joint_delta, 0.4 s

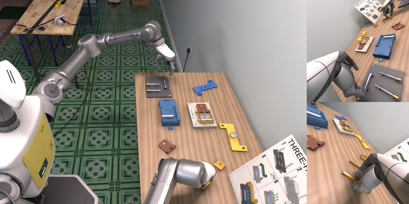R joints 81 51 -66 100 75 -61 31, 722 -85 28, -1 0 -100, 78 62 0, 7, tips 16 34 134, 17 67 135, 7 47 80, -11 43 71. L joints 51 87 -26 90 103 -76 -14, 630 522 113, 0 0 -100, -85 53 0, 37, tips 13 -14 134, 16 -87 136, 7 -47 80, -11 -43 72. Torso joints 468. Base. Camera 473 -526 870, 8 72 -69, 100 -4 7

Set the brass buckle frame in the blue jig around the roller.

R491498497502489507503501t500500500i499500500m500500499r500500500 L500500500500500500500499t500499500i500500500m500501500r500500500 B500500500
